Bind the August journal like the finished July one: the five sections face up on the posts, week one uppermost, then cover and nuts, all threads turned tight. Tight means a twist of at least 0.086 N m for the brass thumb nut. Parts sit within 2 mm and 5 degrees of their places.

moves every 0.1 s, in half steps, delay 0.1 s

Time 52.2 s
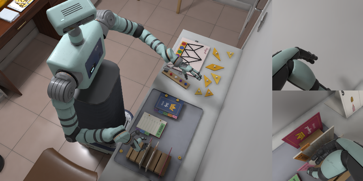C561 R507821345562559552513557419015t513525605i520553605m506554605e409810355 L580806440553575461439566545081t513510603i518411604m503410605e497792525

R505498467477470488500
R505496467479470487500
R505496467479470487500
R505496467479470487500
R506496469479472487500
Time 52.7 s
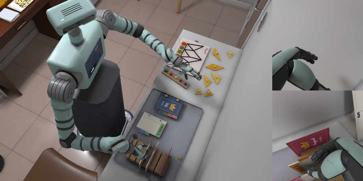C561 R509821337554563556540539417015t513525605i520553605m506554605e405805345 L580806440553575461439566545081t513510603i518411604m503410605e497792525

R504496470477472488500
R504496470477470488500
R505496467478470490500
R505496467480470489500
R502498471479470487500
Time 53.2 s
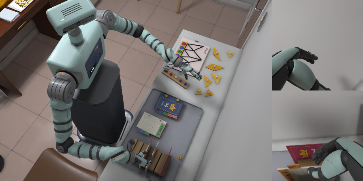C561 R511820327544570556568515428015t513525605i520553605m506554605e404800337 L580806440553575461439566545081t513510603i518411604m503410605e497792525

R498504470477472488500
R494508467477472488500e504490489
R491510474483476490500
R489512481486482493500
R492508491491490495500
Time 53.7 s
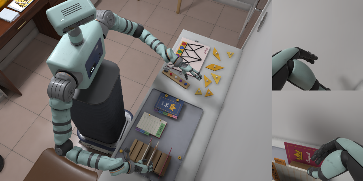C561 R510823319538575553584495446015t513525605i520553605m506554605e404796332 L580806439553575461439566545081t513510603i518411604m503410605e497792525

hold
R498498501
hold
R499496503
R501502506500498500500
R503510512
R508516518
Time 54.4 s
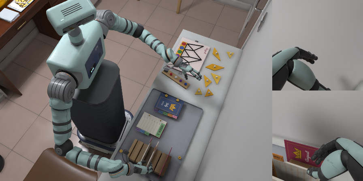C561 R509825318538576553586493449015t513525605i520553605m506554605e404796333 L580806439553575461439566545081t513510603i518411604m503410605e497792525

R510520522
R510522522
R509522520
R507516516
R503510512
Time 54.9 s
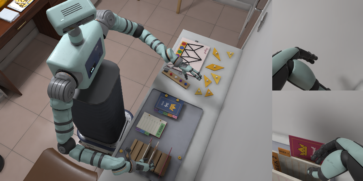C561 R512831323537576553586493449015t513525605i520553605m506554605e406799336 L580806440553575461439566545081t513510603i518411604m503410605e497792525

hold
hold
hold
Rt500505500i500495500m500495500
hold
Rt500505500i500495500m500495500
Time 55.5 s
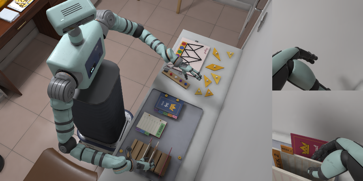C561 R513833325537576553586493449014t513526605i520552605m506553605e407800337 L580806440553575461439566545081t513510603i518411604m503410605e497792525

Rt500505500i500494500m500495500
Rt500505500i500495500m500495500
Rt500505500i500494500m500495500
R498490501t501507497i499496498m499497498
R499476503t502521490i497489495m499491494
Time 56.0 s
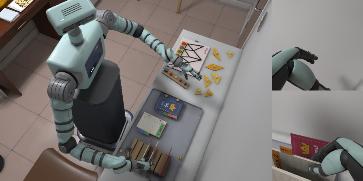C561 R513832325537576553586493449001t513531605i520545606m506546606e407800337 L580806440553575461439566545081t513510603i518411604m503410605e497792525

R500458504t505533480i496484491m498486490
R504442509501500502500t506535478i496482490m498484490
R513442529505504502500i496481490
R527454556510508502500e521510508
R538468577515510504500t505533479e537522525
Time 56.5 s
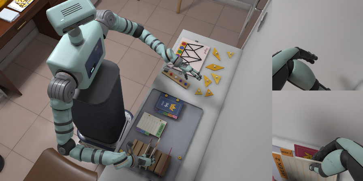C561 R515821329538575554585495447000t513534604i519545605m506545604e407797334 L580806439553575461439566545081t513510603i518411604m503410605e497792525

R546476589518512505500
R546478591519514505500
R541482589522516506500
R531486576522516506500
R518490560523518507500
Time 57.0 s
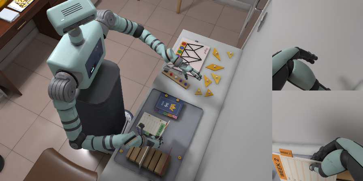C561 R527815353541567562577510437000t512534604i520545605m506545605e418804343 L580806440553575461439566545081t513510603i518411604m503410605e497792525

R504498544526520508500
R491504530527520508500
R484508524530522509500
R484508522530522509500
R483508521530522509500
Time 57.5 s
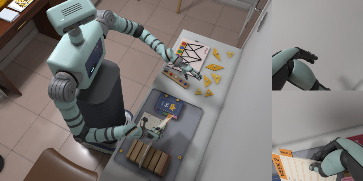C561 R527816363549554568562534429000t512534604i520545605m506545605e420809354 L580806440553575461439566545081t513510603i518411604m503410605e497792525

R483508521530522509500
R484508522528522509500
R483510521529522511500e489508525
R483512521530522509500e483506512
R480514520530522509500e477504502
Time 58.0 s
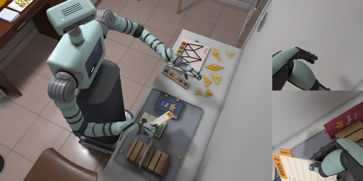C561 R523819369559540570542559431000t512534604i520545605m506545605e417812364 L580806440553575461439566545081t513510603i518411604m503410605e497792525

R478518519528522509500e476504504
R477522517528522509500e476504515
R475524518530522509500e472502510
R472526517530522509500e471502513
R472530515528522509500e469502514
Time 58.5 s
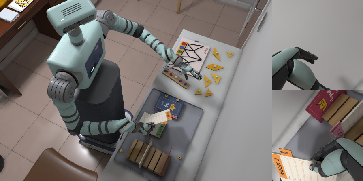C561 R517825374571527565522579443000t512534604i520545605m506545605e410814366 L580806440553575461439566545081t513510603i518411604m503410605e497792525

R472534515530522509500e468500507
R472534515530522509500e469502518
R471534513528522509500e470502526
R469534514529522511500e471500513
R470534515531522510500e470498511
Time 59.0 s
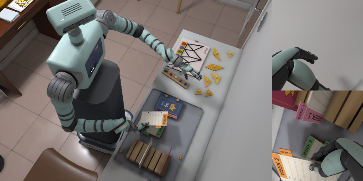C561 R510834377582517554504594465000t512534604i520545605m506545605e401814371 L580806440553575461439566545081t513510603i518411604m503410605e497792525

R475534513530522509500
R481534511530522509500
R487532506526520508500t506533480m498483490
R493526503520516506500
R496516502512510503500
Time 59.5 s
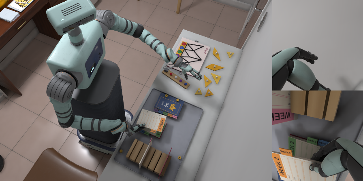C561 R506844379591512541491599491000t512534604i520545605m505545605e395814377 L580806440553575461439566545081t513510603i518411604m503410605e497792525

R498504501505504502500
hold
hold
hold
R499500498497502499500
R499502498497504499500
